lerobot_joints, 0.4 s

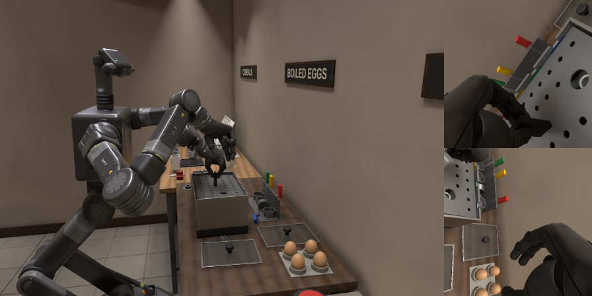R joints 58 65 -18 124 76 -93 -12, 431 -318 1092, 31 -29 -91, 68 74 -1, 37, tips 15 21 124, 24 73 126, 7 73 125, -10 40 66, -21 39 60. L joints 100 -1 -99 101 58 -105 92, 430 -51 949, 6 36 -93, -100 2 -5, 5, tips 15 -35 125, 24 -55 127, 6 -56 126, -10 -43 56, -22 -42 51. Torso joints 269. Base. Camera 289 -1274 1368, 13 96 -24, 99 -14 -2
{"right_j1.pos": 58.3, "right_j2.pos": 64.7, "right_j3.pos": -18.4, "right_j4.pos": 123.8, "right_j5.pos": 76.5, "right_j6.pos": -92.6, "right_j7.pos": -11.7, "right_grip.pos": 38, "right_thumb_x.pos": 15.1, "right_thumb_y.pos": 20.9, "right_thumb_z.pos": 124.4, "right_index_x.pos": 23.8, "right_index_y.pos": 72.9, "right_index_z.pos": 125.6, "right_middle_x.pos": 6.5, "right_middle_y.pos": 72.5, "right_middle_z.pos": 125.3, "right_ring_x.pos": -10.2, "right_ring_y.pos": 40.0, "right_ring_z.pos": 66.2, "right_little_x.pos": -21.5, "right_little_y.pos": 39.1, "right_little_z.pos": 59.6, "left_j1.pos": 99.9, "left_j2.pos": -1.5, "left_j3.pos": -98.6, "left_j4.pos": 100.8, "left_j5.pos": 57.8, "left_j6.pos": -105.3, "left_j7.pos": 91.7, "left_grip.pos": 6, "left_thumb_x.pos": 15.5, "left_thumb_y.pos": -35.0, "left_thumb_z.pos": 124.6, "left_index_x.pos": 23.5, "left_index_y.pos": -55.0, "left_index_z.pos": 126.5, "left_middle_x.pos": 5.8, "left_middle_y.pos": -55.7, "left_middle_z.pos": 125.7, "left_ring_x.pos": -10.0, "left_ring_y.pos": -43.0, "left_ring_z.pos": 56.2, "left_little_x.pos": -21.8, "left_little_y.pos": -41.6, "left_little_z.pos": 51.1, "t1.pos": 269.3, "forward.pos": 0.0, "left.pos": 0.0, "turn_left.pos": 0.0}

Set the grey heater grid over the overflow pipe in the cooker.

{"right_j1.pos": 58.5, "right_j2.pos": 64.7, "right_j3.pos": -18.4, "right_j4.pos": 123.8, "right_j5.pos": 76.5, "right_j6.pos": -92.7, "right_j7.pos": -11.6, "right_grip.pos": 38, "right_thumb_x.pos": 15.2, "right_thumb_y.pos": 21.1, "right_thumb_z.pos": 124.4, "right_index_x.pos": 23.7, "right_index_y.pos": 72.3, "right_index_z.pos": 125.6, "right_middle_x.pos": 6.6, "right_middle_y.pos": 73.0, "right_middle_z.pos": 125.4, "right_ring_x.pos": -10.4, "right_ring_y.pos": 39.9, "right_ring_z.pos": 66.7, "right_little_x.pos": -21.2, "right_little_y.pos": 39.1, "right_little_z.pos": 59.4, "left_j1.pos": 94.9, "left_j2.pos": -3.1, "left_j3.pos": -98.9, "left_j4.pos": 100.5, "left_j5.pos": 51.6, "left_j6.pos": -108.7, "left_j7.pos": 92.2, "left_grip.pos": 0, "left_thumb_x.pos": 15.5, "left_thumb_y.pos": -48.0, "left_thumb_z.pos": 120.6, "left_index_x.pos": 22.5, "left_index_y.pos": -46.9, "left_index_z.pos": 123.4, "left_middle_x.pos": 5.5, "left_middle_y.pos": -49.6, "left_middle_z.pos": 122.8, "left_ring_x.pos": -10.1, "left_ring_y.pos": -43.3, "left_ring_z.pos": 56.1, "left_little_x.pos": -21.1, "left_little_y.pos": -40.9, "left_little_z.pos": 51.6, "t1.pos": 268.8, "forward.pos": 0.0, "left.pos": 0.1, "turn_left.pos": 0.0}
